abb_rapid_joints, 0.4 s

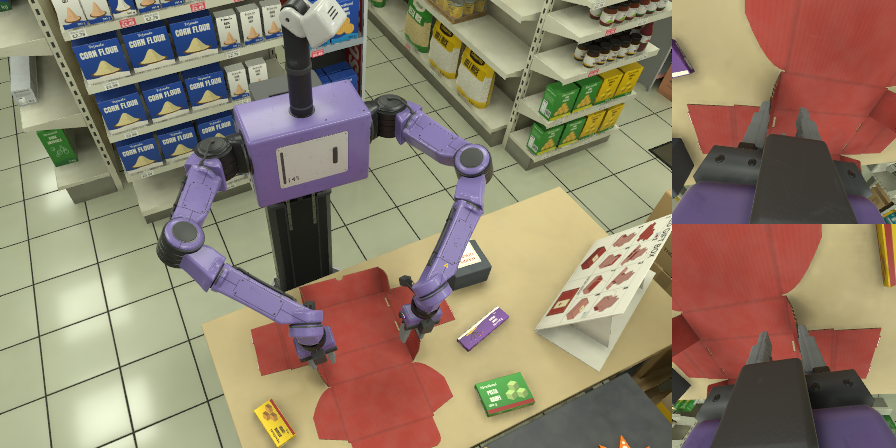R joints 97 33 60 87 -57 -68 70, 544 -132 888, 2 15 -99, -6 -99 -15, 40. L joints 94 28 64 80 -54 -72 62, 558 115 888, -1 -15 -99, -6 -99 15, 40. Torso joints 798. Base. Camera 1141 -296 2181, -60 21 -77, 35 94 -1
T_ROB_R: MoveAbsJ [97.2,32.5,60.3,86.6,-57.2,-67.6,69.7], vmax, fine, tool0;
T_ROB_R: g_MoveTo 40.3;
T_ROB_L: MoveAbsJ [94.4,28.3,63.5,79.9,-54.5,-71.6,62.4], vmax, fine, tool0;
T_ROB_L: g_MoveTo 40.1;
Set_torso [797.6];
Set_base [0.0,0.0,0.0];

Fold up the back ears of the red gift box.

T_ROB_R: MoveAbsJ [87.8,30.9,66.4,82.4,-55.9,-55.4,59.7], vmax, fine, tool0;
T_ROB_R: g_MoveTo 39.5;
T_ROB_L: MoveAbsJ [85.1,26.7,70.0,75.9,-51.9,-61.6,52.7], vmax, fine, tool0;
T_ROB_L: g_MoveTo 39.5;
Set_torso [795.6];
Set_base [-0.1,0.0,0.0];
